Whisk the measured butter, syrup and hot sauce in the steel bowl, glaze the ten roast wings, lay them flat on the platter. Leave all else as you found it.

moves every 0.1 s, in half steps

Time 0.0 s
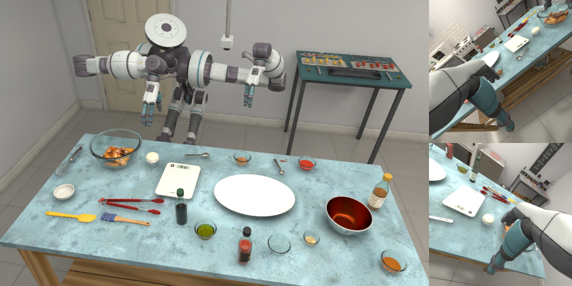C537 R434715588500600500471500404119t521486652i530630654m506630655e335680654 L559707629500600499528501596119t521514652i530370654m506370654e614730723

hold
R500496500 L500496500
R500488500e502512494 L500490500e498502488
R502478501e505518489 L500480500e499500482
R502470501e506512490 L500472500e498490480
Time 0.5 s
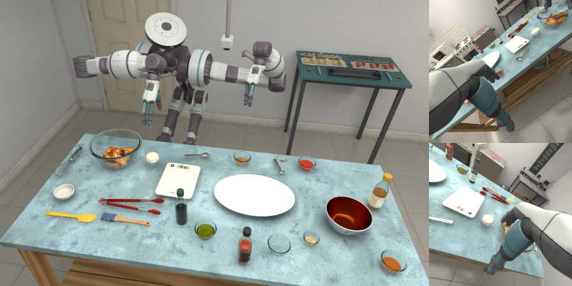C537 R434712588500600500471500404119t521486652i530630654m506630655e335682653 L559705629500600499528501596119t521514652i530370654m506370654e614730721

R500464500e508500492 L500464500500500500500e499480482
R500454500e508488497 L499454502e499470482
R499446502e510482498 L499446502e500464480
R499438502497500501500e512478496 L500440500e500460474
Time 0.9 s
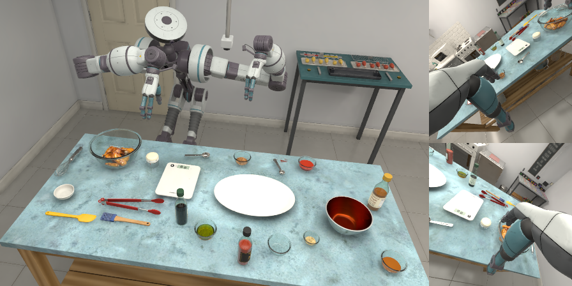C537 R434703589500600500471500404119t521486652i530630654m506630655e337680652 L559696629499600499528501596119t521514652i530370654m506370654e614725717

R500446500e510478498 L500444500e499462478
R503450499e509474499 L500450500e498462484
R501452498e508470501 L500454500e499462491
R500448500e508468501 L502448501498500499500e499458491
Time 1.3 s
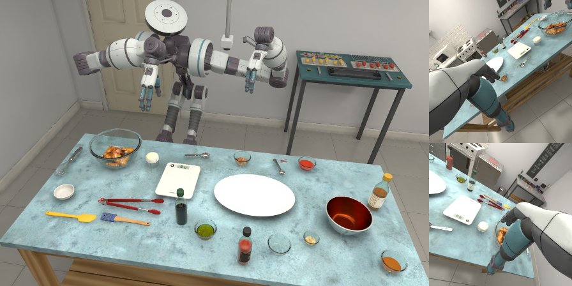C537 R434692588499600499471499404119t521486652i530630654m506630655e339674651 L559685629499600499528501596119t521514652i530370654m506370654e613716713

R499454502e506468502 L500452500e499460491
R499456502e506470502 L500456500e499462491
R500462500e506472502 L500464500e499468493
R500456500e507470503 L500458500e499464493
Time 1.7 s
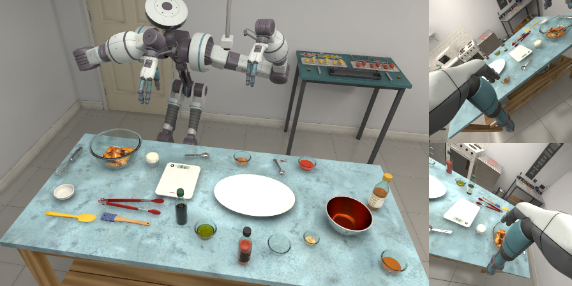C537 R434683589499600499471499404119t521486652i530630654m506630655e340668652 L559676630500600498528502596119t521514652i530370654m506370654e613709712

R500450500e507464503 L500452500e499458493
R500448500e507462505 L499448502e500454494
R502456501e506464507 L499456502e499460497
R502452501e508464508 L499454502e500460496
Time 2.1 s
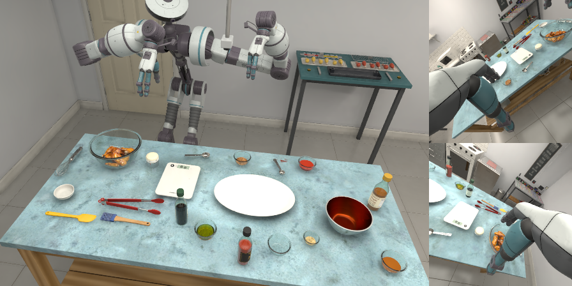C537 R434673589499600500471499404119t521486652i530630654m506630655e342661653 L559667630500600498528502596119t521514652i530370654m506370654e613700710

R502448501497500501500e507458509 L502450501e499456497
R502448501e506458511 L502448501e500454500
R499452502e507458514 L499450502499500502500e501454503
R499448502e509458515 L499448502e501452503
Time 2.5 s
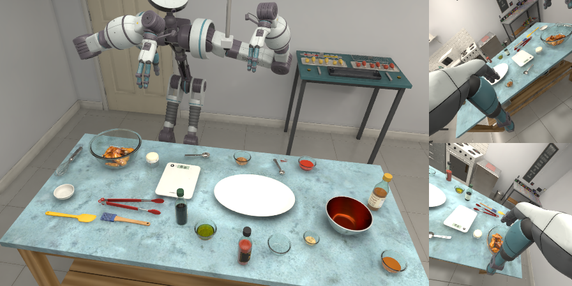C537 R434663589499600498471498404119t521486652i530630654m506630655e343653655 L559657630499600498528502596119t521514652i530370654m506370654e613691710

R499448502e508456516 L499450502498500499500e501452503
R502454501e510460517 L500454500e501456503
R500454500e511464520 L500454500e501454503
R500456500e512464522 L500456500e501454503
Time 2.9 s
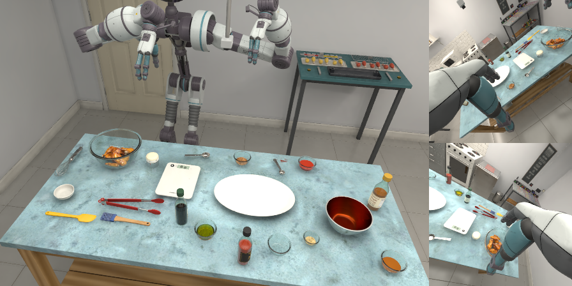C537 R434653589499600499471498404119t521486652i530630654m506630655e346644658 L559647630499600497528503596119t521514652i530370654m506370654e613681710

R500460500e513468525 L500460500e502456505
R499474497e514476528 L499468497e501460507
R500482496501500498500e514484528 L500476496502500501500e502464510
R500494496503500499500e514500519 L498488495e500478504
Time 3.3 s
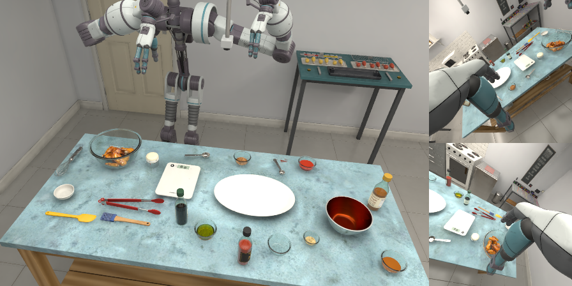C537 R434646589499600499471499404119t521486652i530630654m506630655e349639664 L559640630499600498528502596119t521514652i530370654m506370654e614673711

R498508495e513518505 L498500495503500499500e497494497
R500512496e508522497 L500504496
hold
hold
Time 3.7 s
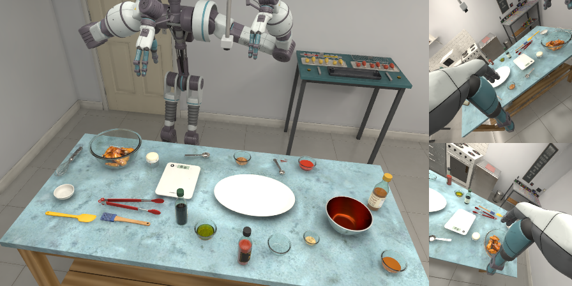C537 R434648588500600501471500404119t521486652i530630654m506630655e350642664 L559640629500600500528500596119t521514652i530370654m506370654e613672711

hold
R500492504500500500500
R499496502 E495502
E474511
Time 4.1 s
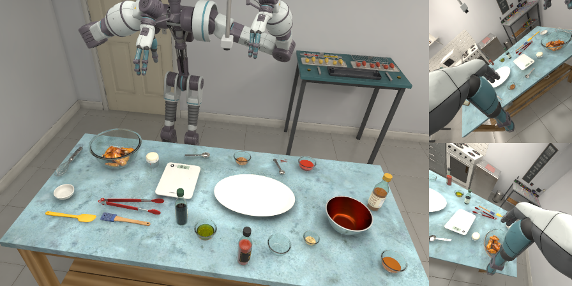C537 R434648589500600500471500404119t521486652i530630654m506630655e350642664 L559640629500600499528501596119t521514652i530370654m506370654e613672711

E442524
E408538
E385548
E380551
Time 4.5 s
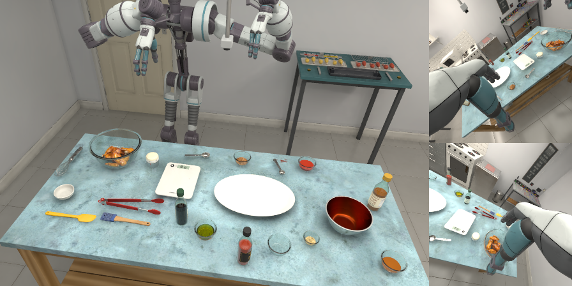C537 R434648588500600501471500404119t521486652i530630654m506630655e350642664 L559640629500600499528501596119t521514652i530370654m506370654e613672711

E394545
E426531
hold
hold
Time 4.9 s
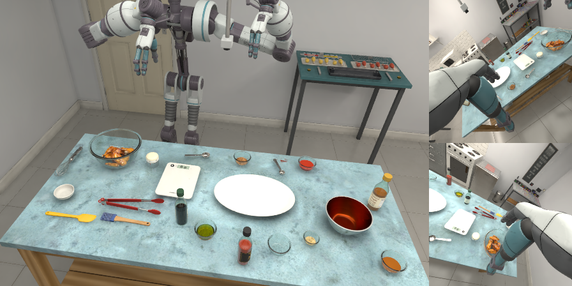C537 R434648588500600501471500404119t521486652i530630654m506630655e350642664 L559640629500600499528501596119t521514652i530370654m506370654e613672711

hold
hold
hold
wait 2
E512497
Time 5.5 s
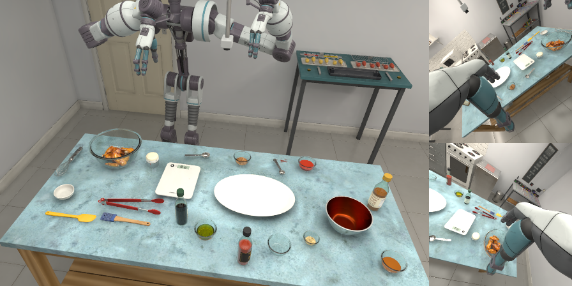C537 R434648588500600500471500404119t521486652i530630654m506630655e350642664 L559640629500600499528501596119t521514652i530370654m506370654e613672711

E538491
E571483
E596476
E603474
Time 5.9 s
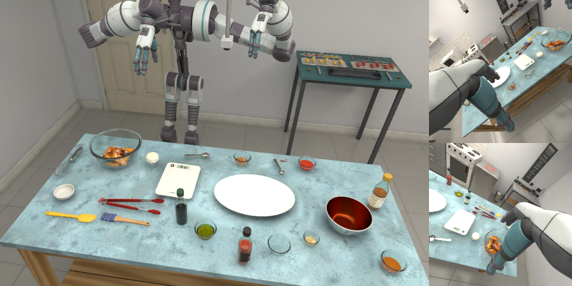C537 R434648588500600500471500404119t521486652i530630654m506630655e350642664 L559640629500600499528501596119t521514652i530370654m506370654e613672711

E587478
hold
hold
hold
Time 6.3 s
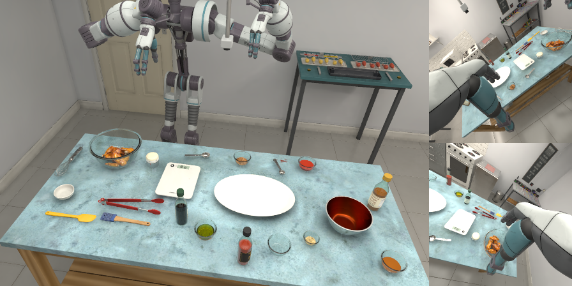C537 R434648588500600500471500404119t521486652i530630654m506630655e350642664 L559640629500600499528501596119t521514652i530370654m506370654e613672711

hold
hold
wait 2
R475500521e460478519 Lt500498501i500502501m500502500
R444500544500502500500e422454543 Lt500496501i500505501m500505500
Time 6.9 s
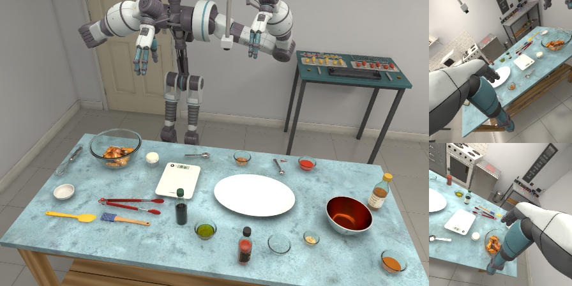C537 R433648589499600501471500404119t521486652i530630654m506630655e348640665 L559640629500600499528501596119t521513652i530371654m506370654e613672711

R412498568500504500500e387428570 Li500504501
R396498582500506498500e377424588 Lt500495501i500505500m500505500
R389500589500506498500e379442597 Lt500494500i500505500m500505500
R389500589502506499500e389478595 Lt500498500i500499500m500501500
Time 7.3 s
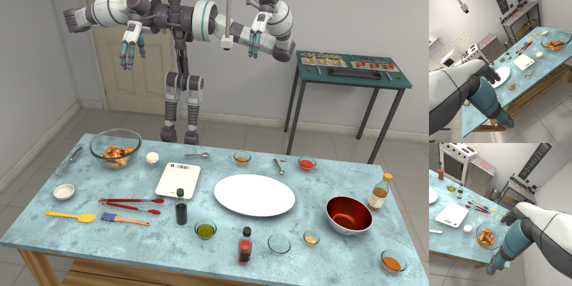C537 R414648604499600499468499405119t521486652i530630654m506630655e325627681 L559640629500600499528501596109t522507653i530378655m506377654e613672711

R392502585e400502594 Lt500490501i500505501m500503500
R392504585502504499500e405514597 Lt500499500i500502500
R392502585502506500500 Lt500494501i500503500
R389500589502506500500 Lt500503499
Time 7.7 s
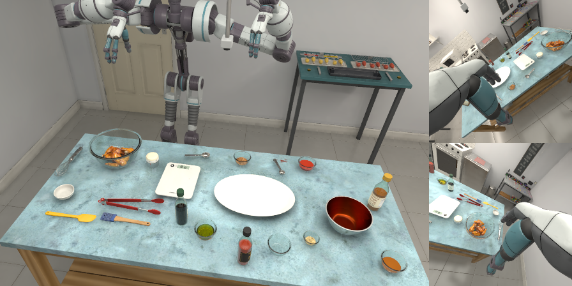C537 R392648621500600499465499406119t521486652i530630654m506630655e306629701 L559640629499600499528501596101t522502654i530381655m506379654e613672711

R389500589502506500500
R389500589502506500500e427514625
R391500587502506500500e434510630
R391500587502506500500e441512638
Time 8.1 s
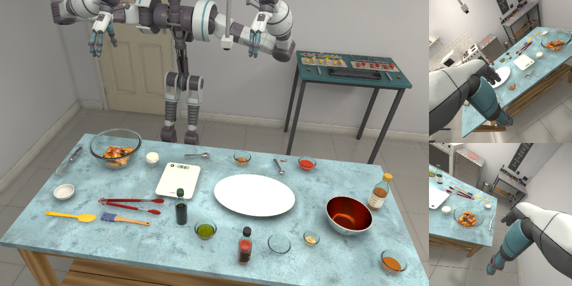C537 R370648639500600499461499408119t521486652i530630654m506630655e291632726 L559640629499600499528501596104t522504653i530380655m506379654e613672711

R391504587e448518644
R391500587502504500500
R394502590502506500500
R398500593502506500500
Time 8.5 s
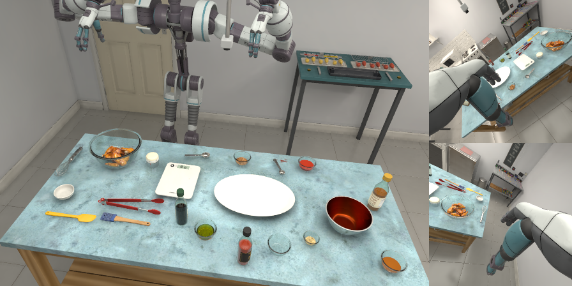C537 R348649657500600500458500409119t521486652i530630654m506630655e282636755 L559640629499600499528501596104t522504653i530380655m506379654e613672711

R401500596500506500500
R403500598500506500500
R404502601502506500500
R406502603502506500500
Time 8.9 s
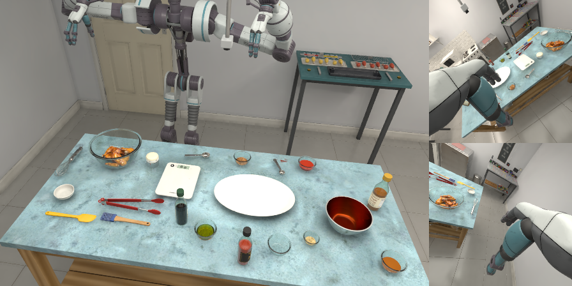C537 R329649677500600500454500411119t521486652i530630654m506630655e281639789 L559640629499600499528501596104t522504653i530380655m506379654e613672711

R410500604500506500500
R413500607500506500500
R417500608500506500500e557512651
R417502610502506500500e563516640
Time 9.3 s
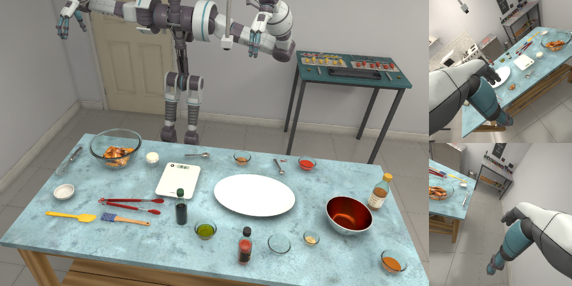C537 R311649698500600500451500413119t521486652i530630654m506630655e290641822 L559640629499600499528501596104t522504653i530380655m506379654e613672711

R417502610502506500500e570518632
R417500610500506500500e574518620
R418500612500506500500e575522608
R418502612500506500500e575524594
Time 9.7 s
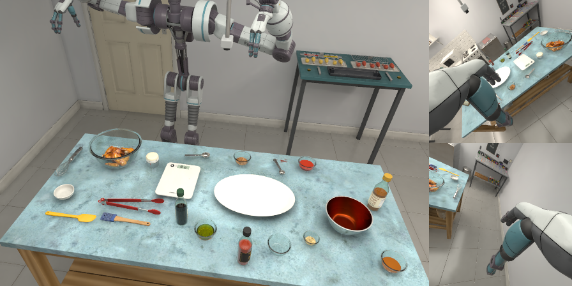C537 R295650721500600500448500415119t521486652i530630654m506630655e305645847 L559640629499600499528501596104t522504653i530380655m506379654e613672711

R418502612502506500500e571524581
R419502610502506500500e568524569
R419500610500506502500e564524560
R417502610500508502500e558522551
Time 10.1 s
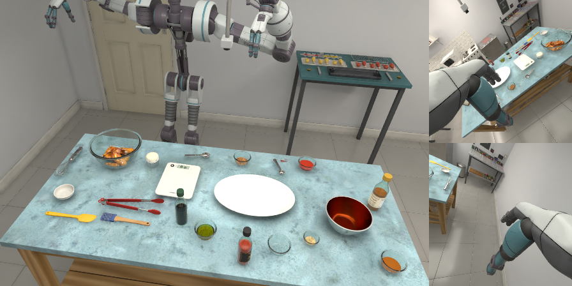C537 R278650744500600500445500417119t521486652i530630654m506630655e319650862 L559640629500600499528501596104t522504653i530380655m506379654e613672711

R419502608e548520540
R425502601502506500500e537520527
R439500584e522528513
R455502559502504500500e511522505
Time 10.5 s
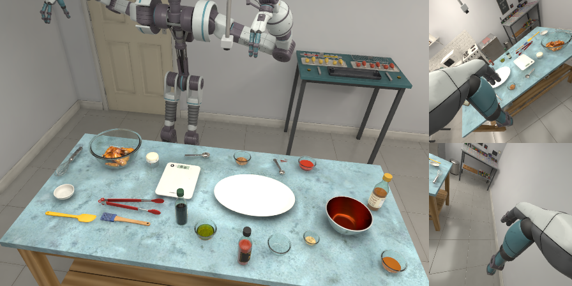C537 R264650764501600499442500419119t521486652i530630654m506630655e327655868 L559640629500600499528501596104t522504653i530380655m506379654e613672711

R476500531e505510503
hold
hold
R500500498
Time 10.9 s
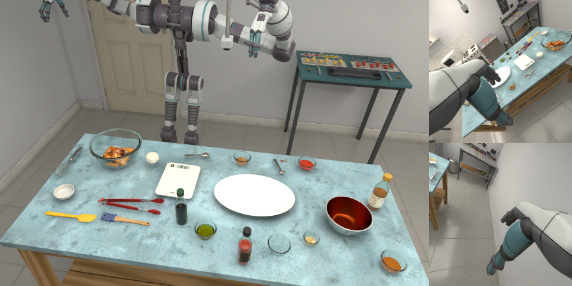C537 R261650768500600499441500419119t521486652i530630654m506630655e328656869 L559640629500600499528501596104t522504653i530380655m506379654e613672711

hold
hold
L499502498
L497506495501498502500
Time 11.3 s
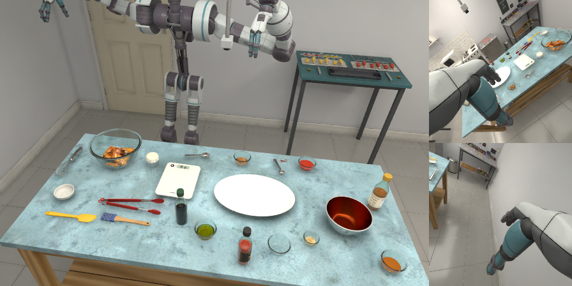C537 R260650768500600500441500419119t521486652i530630654m506630655e328656869 L559640629500600499528501596104t522504653i530380655m506379654e613672711

L498510491501498504500
L497512485501498506500e495514495
L494516480500498508500e493518494
L491518477502498511500e491520488
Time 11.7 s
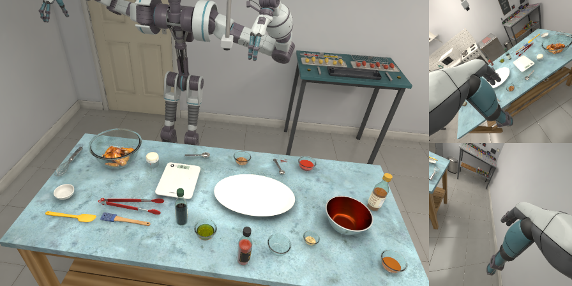C537 R260650768500600500441500419119t521486652i530630654m506630655e328656869 L558643626495600500526502596104t522504653i530380655m506379654e613674710

L488522473501496513500e490522489
L487528468503496513500e490526489
L484528465503496515500e488526489
L481534460502496517500e485532486
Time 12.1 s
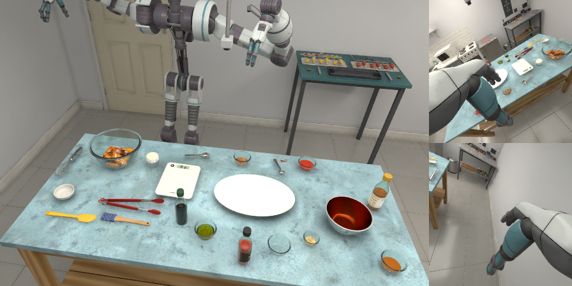C537 R260650768500600500441500419119t521486652i530630654m506630655e328656869 L554648619485599502524502597104t522504653i530380655m506379654e611678708

L475538457504494517500e482534481
L470540452504494519500e480534479
L463540448504494519500e477536474
L458546445503496521500e474540471
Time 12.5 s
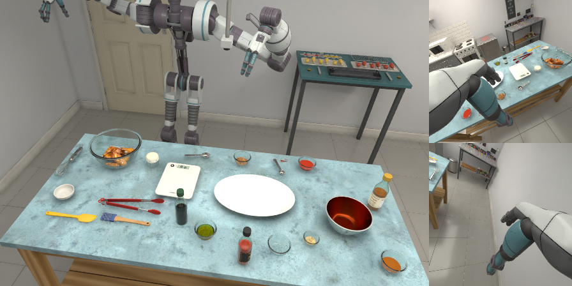C537 R260650768500600500441500419119t521486652i530630654m506630655e328656869 L548656610472596504520501598104t522504653i530380655m506379654e607685704

L452542441503496521500e470540468
L444546440505496522500e467540466
L434546439505496522500e464538461
L424550437507496524500e460540460
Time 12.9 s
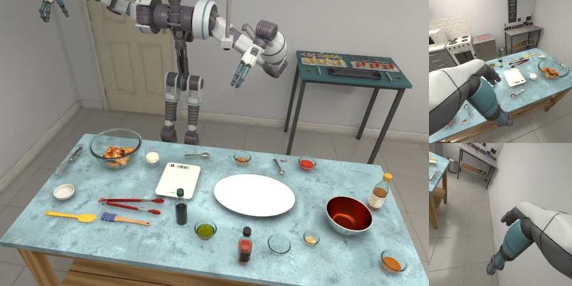C537 R260650768500600500441500419119t521486652i530630654m506630655e328656869 L535665597458590508517500598104t522504653i530380655m506379654e601692697

L417548435507496524500e457540455
L409544433507496522500e454536452
L398548435508498520500e451534447
L390540437506498520500e449528447
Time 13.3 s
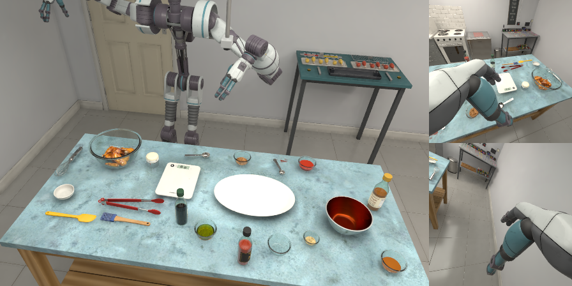C537 R260650768500600500441500419119t521486652i530630654m506630655e328656869 L516674584445583512516496599104t522504653i530380655m506379654e592698686

L380542441506500520500e447526446
L371536445506500520500e443520444
L366534448506500518500e440516441
L359530452507500516500e439510438
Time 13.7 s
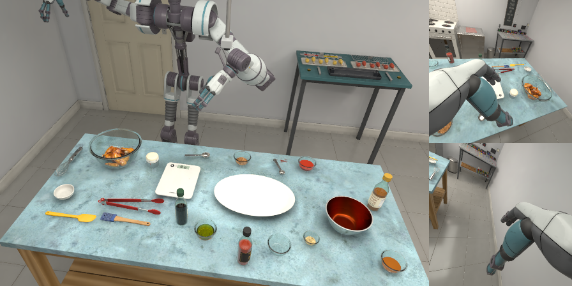C537 R260650768500600500441500419119t521486652i530630654m506630655e328656869 L490680573435575517518493598104t522504653i530380655m506379654e581702675

L355528460505502514500e439504438
L350524465505504512500e437498438
L351520471504504509500e436492440
L349518477504502509500e436486442
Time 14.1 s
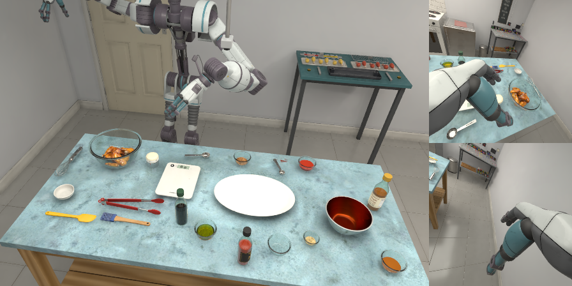C537 R260650768500600500441500419119t521486652i530630654m506630655e328656869 L459685566431569522522490597104t522504653i530380655m506379654e568701661

L350518483503502507500e437482444
L353516488501504504500e437478444
L358514493499504504500e439472445
L363512498500504502500e440468449
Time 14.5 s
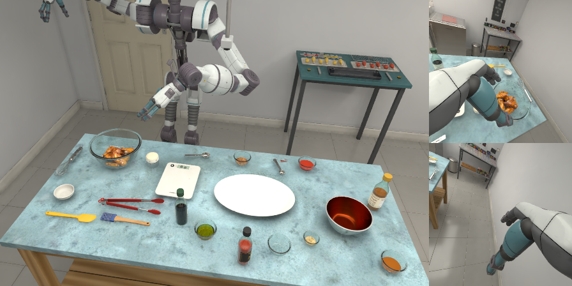C537 R260650768500600500441500419119t521486652i530630654m506630655e328656869 L430688564430567526525489596104t522504653i530380655m506379654e555696650

L368510502e440464451
L375510506498502500500e441462455
L385514508496504499500e444460458
L393510510494504499500e448458461
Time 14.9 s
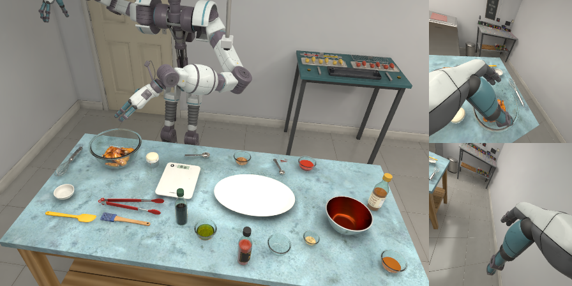C537 R260650768500600500441500419119t521486652i530630654m506630655e328656869 L405690565431568527528490596104t522504653i530380655m506379654e542689640

L402510508495502497500e449456463
L409512509495502497500e450454468
L420510508495502497500e455454471
L428510508493502496500e458454476
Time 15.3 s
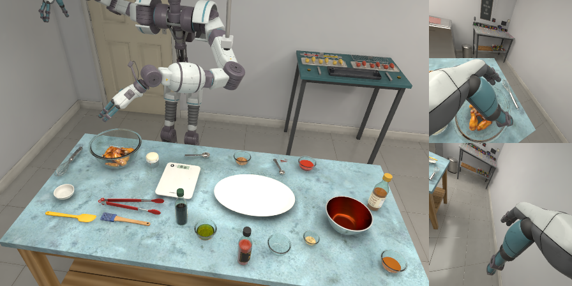C537 R260650768500600500441500419119t521486652i530630654m506630655e328656869 L388692566434570526529493595104t522504653i530380655m506379654e532679633

L437512508493502494500e460458478
L445508508493502496500e463458481
L452508505495502497500e469462482
L460510503495502497500e471466485
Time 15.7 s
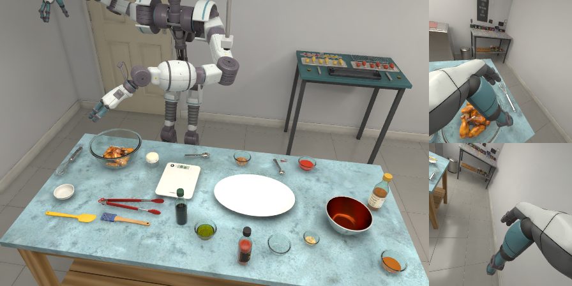C537 R260651768500600500441500419119t521486652i530630654m506630655e328656869 L377695568436573524531496595104t522504653i530380655m506379654e525671629

L465508502495502497500e474468488
L471504501495500497500e478468491
L477506501495500497500e480474491
L482506500495500497500e485480494
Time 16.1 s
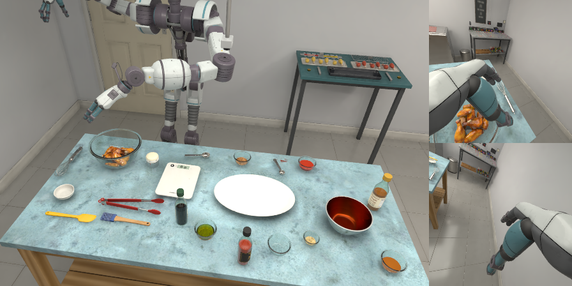C537 R260650768500600500441500419119t521486652i530630654m506630655e328656869 L371696568438576521531499595104t522504653i530380655m506379654e520665627

L486502499e487482495
L490500500499500498500e490486498
L494502499e494492499
hold
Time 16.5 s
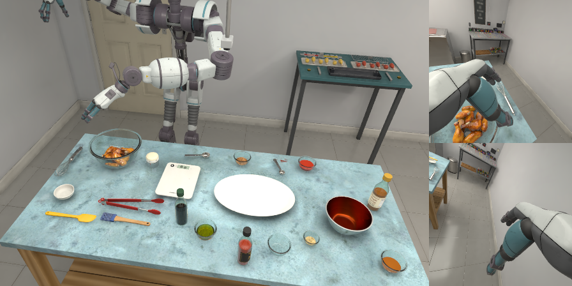C537 R260650768500600500441500419119t521486652i530630654m506630655e328656869 L369696567439577521532500595104t522504653i530380655m506379654e518662626

L500502500
hold
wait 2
B501501500
B504504502
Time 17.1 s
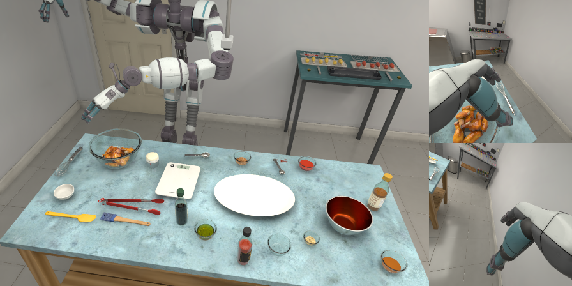C537 R260650768500600500441500419119t521486652i530630654m506630655e328656869 L369696567439577521531500595104t522504653i530380655m506379654e518662626

B508508504
B513512506
B517516508
B521520510
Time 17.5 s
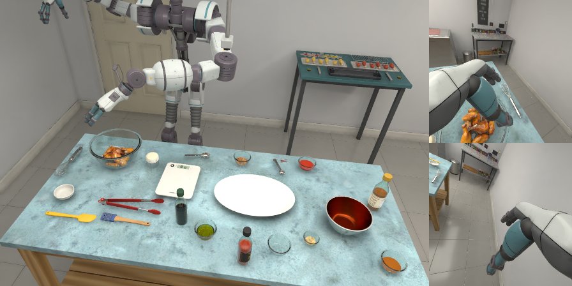C537 R264651758500600500442500418119t521486652i530630654m506630655e329656861 L376696559439577519530500596104t522504653i530380655m506379654e522662622

B524523512
B528526513
B531530514
B534533516
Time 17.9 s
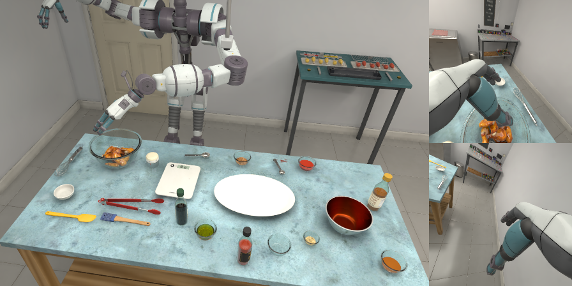C537 R271651737500600500445500416119t521486652i530630654m506630655e333656844 L391696543438577517526500597104t522504653i530380655m506379654e534662611

B537535517
B539537518
B541539519
B542541520
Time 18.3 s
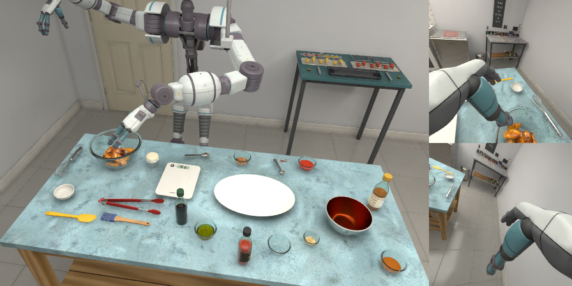C537 R283651708500600500450500413119t521486652i530630654m506630655e339656819 L413697520437577514521500598104t522504653i530380655m506379654e552662596

B543542521
B544543521
B544543521
B544543521
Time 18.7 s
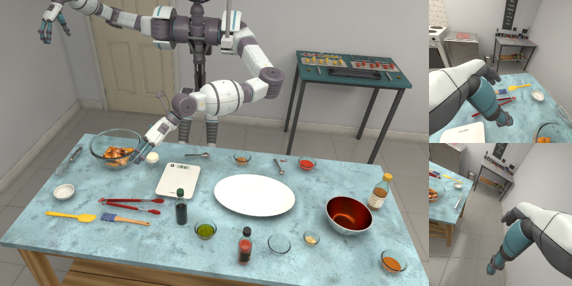C537 R298650676500600500455500411119t521486652i530630654m506630655e347656790 L439697496436577510515500599104t522504653i530380655m506379654e573662581

L500500500 B543542520
B542541520
B541539519
B539538519
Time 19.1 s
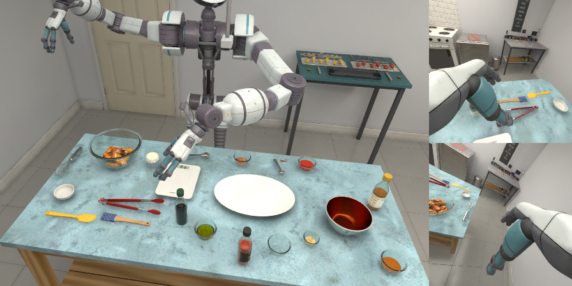C537 R315650647500600500460500408119t521486652i530630654m506630655e357656763 L465696475436576507510500600104t522504653i530380655m506379654e594662567

B537536518
B535533516
B532530515
B529527513
